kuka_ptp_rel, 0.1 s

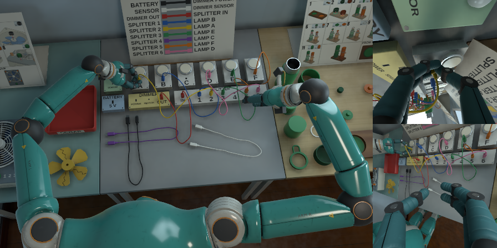R joints 144 121 -99 112 -54 76 -73, 437 -362 284, 34 47 -81, 17 -88 -45, 21, tips 0 -20 146, 12 19 147, -12 18 146. L joints 101 42 -72 64 -78 55 32, 676 16 48, 21 -52 -83, 97 -1 25, 0, tips 0 8 144, 12 3 142, -12 -12 146. Torso joints 391. Base. Camera -19 -120 1270, 37 -3 -93, -8 -100 0

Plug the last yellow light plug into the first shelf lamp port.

R: GRIP(21.1)
L: PTP_REL {A1 0.07, A2 -0.04, A3 0.09, A4 -0.31, A5 0.14, A6 0.18, A7 -0.27}
